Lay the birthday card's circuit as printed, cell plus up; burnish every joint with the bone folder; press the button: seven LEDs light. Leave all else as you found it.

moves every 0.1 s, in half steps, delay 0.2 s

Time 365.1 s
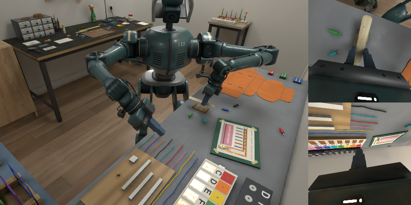C535 R510623378570569481526500596000e439594456 L569650463484598512559500581023e645592489

hold
hold
hold
hold
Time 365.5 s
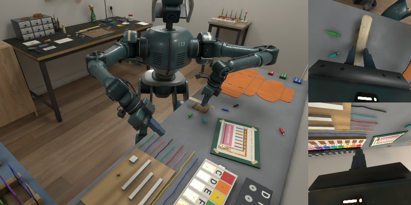C535 R510623378570569481526500596000e439594456 L569650463485598512562500579023e645592488

hold
L500510500
L500522500
L501524502
L502520499
L502518499
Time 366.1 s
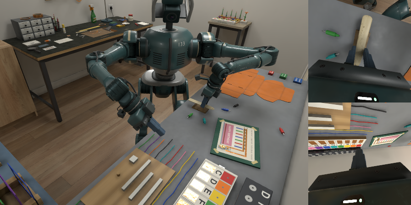C535 R510623378570569481526500596000e439594456 L569653463485598512562500579023e645593488

L500514500
L500508500
L500502500500500500515
hold
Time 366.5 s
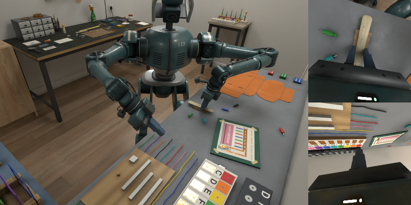C535 R510623378570569481526500596000e439594456 L569657463485598512562500579023e645595488

hold
hold
hold
hold
